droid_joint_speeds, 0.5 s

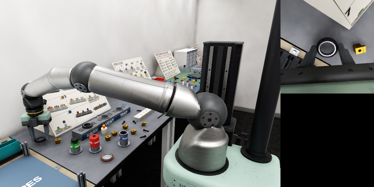R joints 66 71 -35 48 36 69 47, 175 -694 30, 0 0 -100, -65 76 0, 51. Torso joints 513. Base. Camera 582 109 494, -81 -50 -31, -53 85 -1

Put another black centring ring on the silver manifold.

[0.02, -0.37, -0.09, 0.44, -0.03, 0.01, -0.31, 0.63, 0.001, 0.000, 0.000, 0.000]
